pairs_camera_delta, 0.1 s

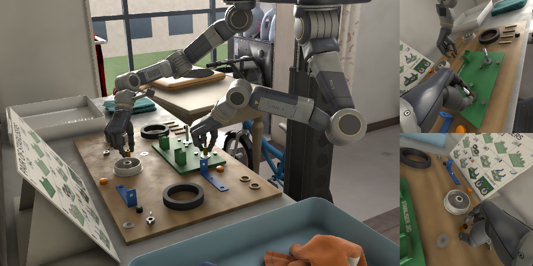R -241 60 1270, 19 94 30, -41 35 -84, 15, tips 15 26 124, 16 68 126, 6 43 74, -10 40 66, -21 39 60. L 15 48 1221, 5 85 52, 97 8 -23, 4, tips 15 -32 124, 16 -57 126, 7 -45 63, -10 -42 56, -22 -42 51. Base. Camera 555, -3 -93 -37

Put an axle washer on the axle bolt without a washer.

R: position x=+0 y=+0 z=+0 grip=-8 thumb thumb_x=+0 thumb_y=+5 thumb_z=+0 index index_x=+0 index_y=-6 index_z=+0 middle middle_x=+0 middle_y=+0 middle_z=+0 ring ring_x=+0 ring_y=+0 ring_z=+0 little little_x=+0 little_y=+0 little_z=+0 | L: position x=+0 y=+0 z=+0 grip=-1 thumb thumb_x=+0 thumb_y=+2 thumb_z=+0 index index_x=+0 index_y=+0 index_z=+0 middle middle_x=+0 middle_y=+0 middle_z=+0 ring ring_x=+0 ring_y=+1 ring_z=+1 little little_x=+1 little_y=+1 little_z=+1 | base forward=+0 left=+0 turn_left=+0.0
